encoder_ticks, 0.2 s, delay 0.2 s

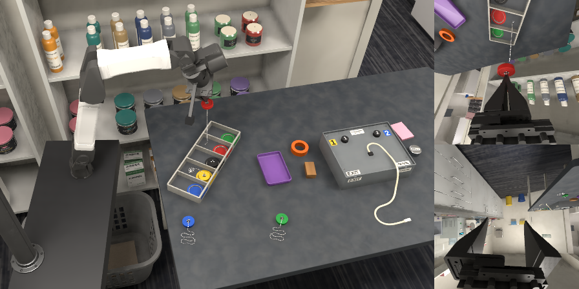R joints -38 -54 147 35 56 -15, 272 -354 188, 85 5 -52, 2 99 14, 75. L joints -10 16 71 70 119 63, 455 418 255, 25 53 -81, -96 24 -14, 0. Camera 415 -623 1254, 5 65 -76, 100 -4 3
1621,1437,3726,2449,2683,1878,75,1934,2229,2858,2844,3399,2764,0

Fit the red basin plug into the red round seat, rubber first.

1621,1437,3726,2449,2683,1878,75,1935,2306,2927,2820,3408,2895,0
